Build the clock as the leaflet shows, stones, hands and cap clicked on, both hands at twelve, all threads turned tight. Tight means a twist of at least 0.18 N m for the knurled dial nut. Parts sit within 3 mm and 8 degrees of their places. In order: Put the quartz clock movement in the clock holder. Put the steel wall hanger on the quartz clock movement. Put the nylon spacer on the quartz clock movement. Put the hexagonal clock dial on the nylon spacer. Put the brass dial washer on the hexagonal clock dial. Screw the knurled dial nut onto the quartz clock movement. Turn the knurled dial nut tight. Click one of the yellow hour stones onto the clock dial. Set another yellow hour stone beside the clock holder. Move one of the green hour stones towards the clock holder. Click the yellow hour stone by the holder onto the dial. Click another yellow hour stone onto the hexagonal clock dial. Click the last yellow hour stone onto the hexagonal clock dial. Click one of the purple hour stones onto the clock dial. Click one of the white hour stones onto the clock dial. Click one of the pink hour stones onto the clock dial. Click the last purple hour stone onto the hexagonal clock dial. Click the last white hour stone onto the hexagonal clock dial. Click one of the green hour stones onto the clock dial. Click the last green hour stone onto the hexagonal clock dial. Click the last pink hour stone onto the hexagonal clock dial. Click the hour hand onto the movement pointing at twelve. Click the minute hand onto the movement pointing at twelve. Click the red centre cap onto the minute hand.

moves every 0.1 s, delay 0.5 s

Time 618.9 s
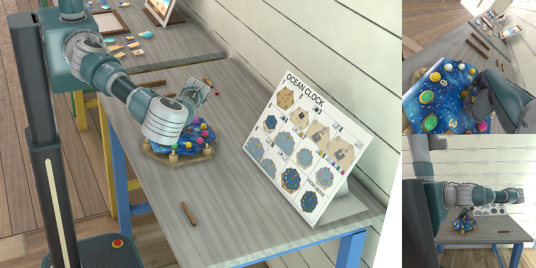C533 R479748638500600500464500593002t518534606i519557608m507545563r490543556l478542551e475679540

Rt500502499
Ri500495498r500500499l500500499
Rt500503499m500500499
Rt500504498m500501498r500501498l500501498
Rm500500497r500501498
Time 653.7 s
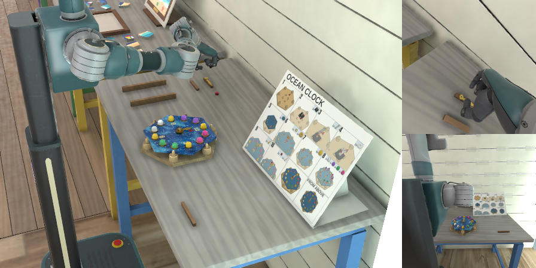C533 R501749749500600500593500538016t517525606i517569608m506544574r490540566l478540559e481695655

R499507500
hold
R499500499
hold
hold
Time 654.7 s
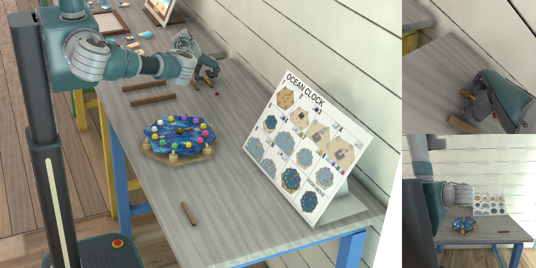C533 R502760748500600500593500538016t517525606i517569608m506544574r490540566l478540559e479700655

Ri501495500
Ri501495500
Rt500502500i500495500
Rt500503500i500495500
Rt500504500i500495500
Rt501504500i501495500
Rt501501499i501498498
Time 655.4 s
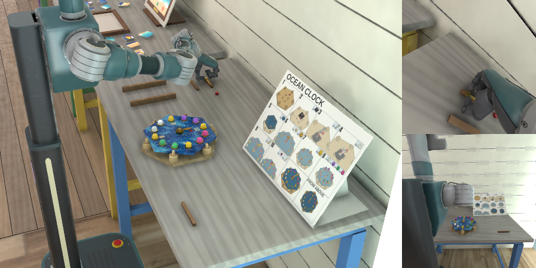C533 R502760748500600500593500538007t517531606i518561608m506544574r490540566l478540559e479700655

Rt501503498i501496497m500500497r500500497l501500498
hold
R499499500t500504498i500495498m500500497r500500497l501500497
R499497499m500500497r500500497
R499495499t500504498i501494497m500500497l500500498
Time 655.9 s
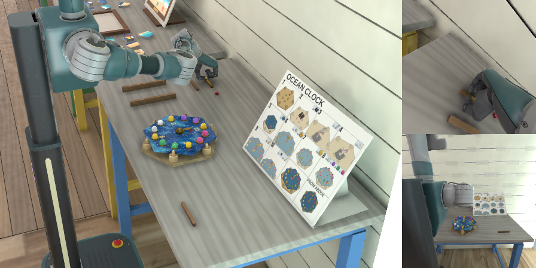C533 R502760748500600500593500538003t517533607i519557608m506544574r490540566l478540559e479700655

R499494499m500500497r500500497l500500498
Rm500500497l500501498
Rm500500497r500501497l501501498
hold
Rm500500497r500501498l500501498
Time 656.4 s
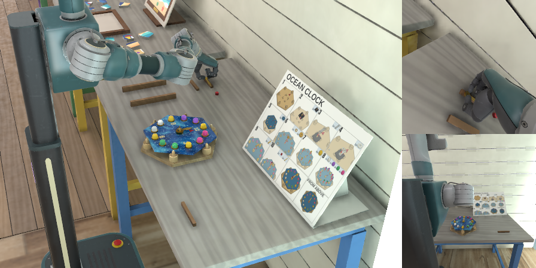C533 R502759748500600500593500538002t518533607i518557609m507544569r490540561l479540556e479700655

hold
hold
Rm500501499r500501498l500500499
hold
hold
R498485494500497500500e510492492
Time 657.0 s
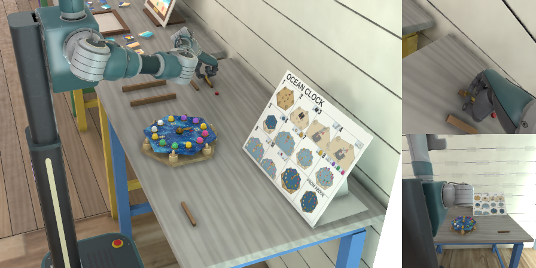C533 R502758748500600500593500538002t518533607i518557608m507544564r490541558l479541552e479699655

R497473487500494500500e519488482
R495473472500488500500e529490464
R491485459500483500500e531497450
R490492451500480500500e530499441
R489494450500479501500e525498441
R489495451500479501500
R488496452499478501500
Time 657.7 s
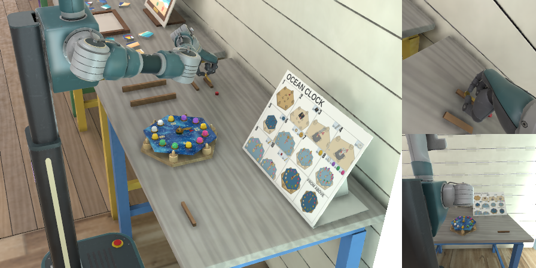C533 R501752745500600500590500543002t518533607i518557608m507545563r490542556l478541551e486696648

R488496452499478500500
R489496452499479500500
R489496452500479501500e505487443
R489496452500479501500
R489495452500479501500
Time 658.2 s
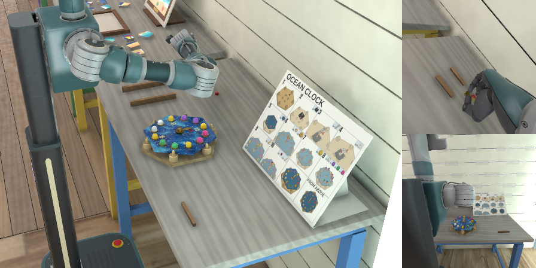C533 R496748721500600501571499571002t518533607i518557608m507545563r490542556l478541551e498695619

R488496452499479500500
R489495452499479500500
R489495452499479500500
R489495452500479501500
R489496453500479501500
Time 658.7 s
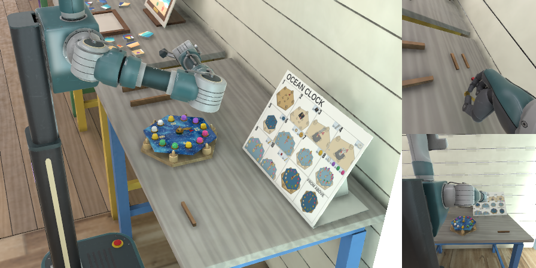C533 R491745694500600501537499593002t517533607i518557608m507545563r490542556l478541551e500690590

R489496453500479501500
R489496453499479500500
R489495452499479500500
R489496452499479500500
R489496454499479501500
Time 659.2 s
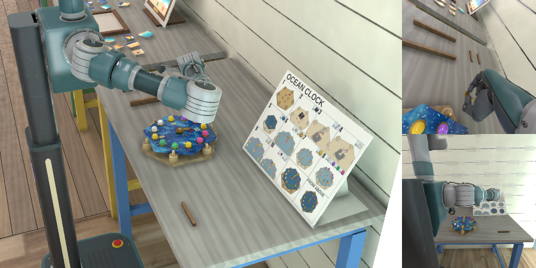C533 R486743672501600501505499600002t517533607i518557608m507545563r490542556l478541551e493681565

R490498458499481501500
R493504471499486501500
R496510483499492501500
R498510494
hold
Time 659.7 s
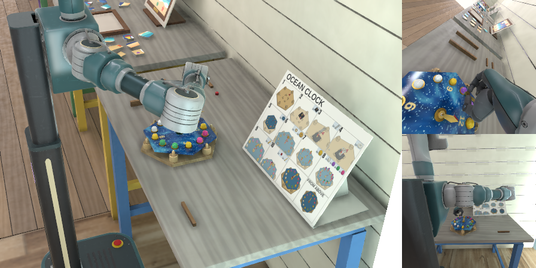C533 R481741648501600500470500595002t517533607i518557608m507545563r490542556l478541551e480676545

hold
hold
hold
hold
hold
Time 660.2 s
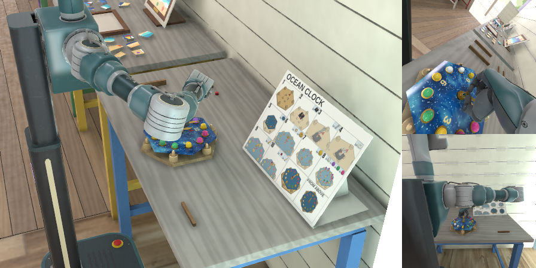C533 R479744637500600500454500589002t517533607i518557608m507545563r490542556l478541551e476676541

hold
hold
R498500502
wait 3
R498500502501504498500e497496497
R497501503502507497500
R498503502
R498505501
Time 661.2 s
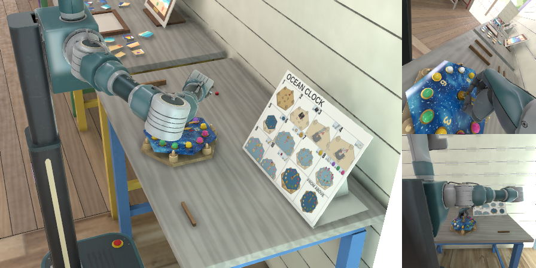C533 R479744638500600500454500589002t517533607i518557608m507545563r490542556l478541551e476677541

hold
hold
hold
hold
hold
hold
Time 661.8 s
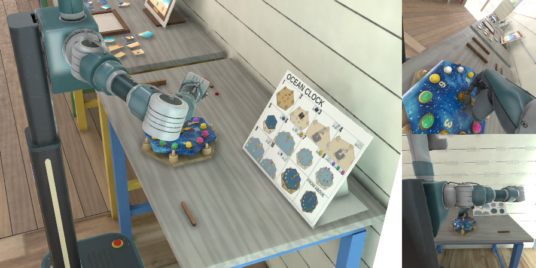C533 R479745639502600502460499591002t518534606i518557608m507545563r490542556l478541551e475676540

hold
R499502499
R499501498
hold
R499502499
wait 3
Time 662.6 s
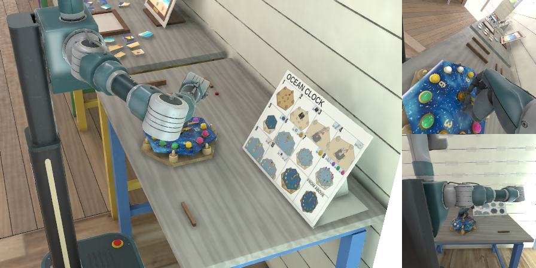C533 R479745638502600502460499591002t518534606i518557608m507545563r490542556l478541551e475676540

hold
hold
hold
R499503500
hold
hold
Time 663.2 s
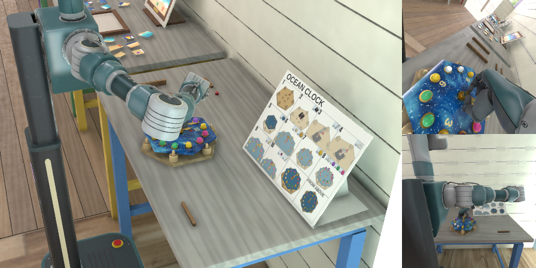C533 R479745638502600502460499591002t518534606i518557608m507545563r490542556l478541551e474676540

hold
hold
Rt499503499r500501500
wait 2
R498501499500499498500
R497499499501498497500
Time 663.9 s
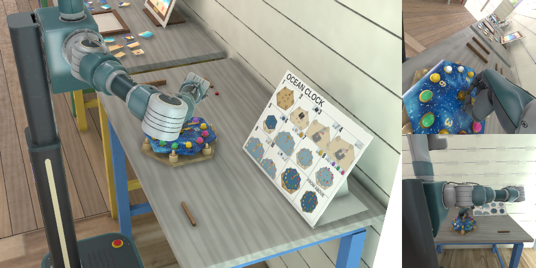C533 R479745638502600502460499591002t518534606i518557608m507545563r490542556l478541551e474676540

R498498499
R498500500
hold
R498501500
hold
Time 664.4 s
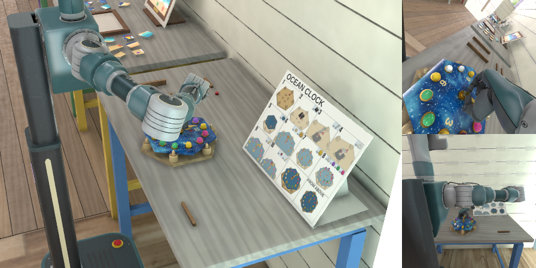C533 R479745638504600502458500591002t516534607i518557608m507545563r490543556l478541551e474676539

hold
R499500500
hold
R499501500
hold
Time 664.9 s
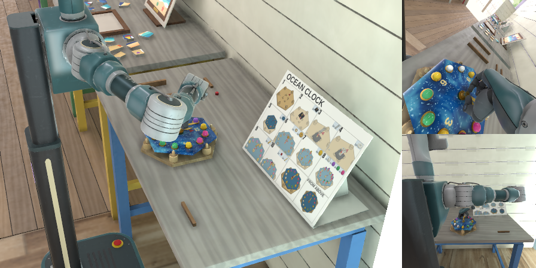C533 R479745638505600503458500591002t516534607i518557608m507545563r490543556l478541551e474676539

hold
hold
Rt501504497
hold
hold
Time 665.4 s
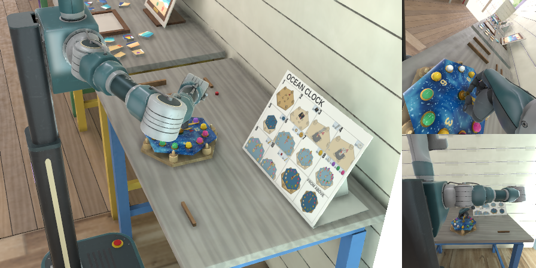C533 R479745638505600503458500591002t516534607i518557608m507545563r490543556l478541551e474676539

R498503500500502499500
R498505500500504499500
R498506500500506500500
R499506500500505500500
R499504500500503500500
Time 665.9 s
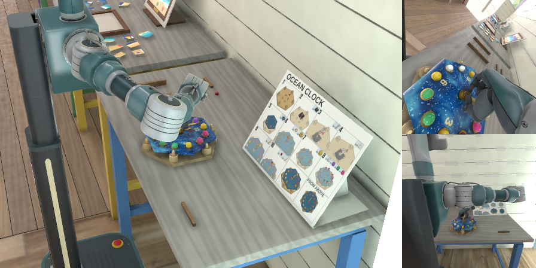C533 R479745638505600503458500591002t516534606i518557608m507545563r490543556l478541551e474676539

hold
hold
hold
hold
hold
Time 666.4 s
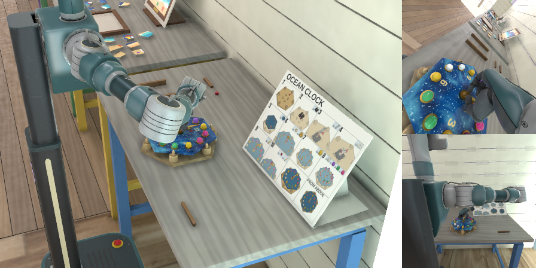C533 R479747638505600503465499594002t516534606i518557608m507545563r490543556l478541551e473676538

hold
R498501500t501505498i502492497
R499500500t501506497i502492496
R499499500
R498499500
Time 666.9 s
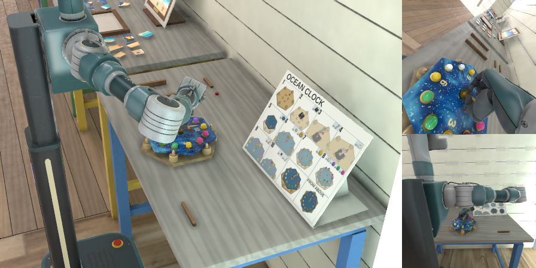C533 R479747638505600502465499594002t517534606i518557608m507545563r490543556l478541551e473676538

R498498501500495500500
R498498501500491500500
R498499501500492500500
Rt501504498i500493497
R498501500t501502499i500495498m500500501
R499502500m500500502r500500501l500500501
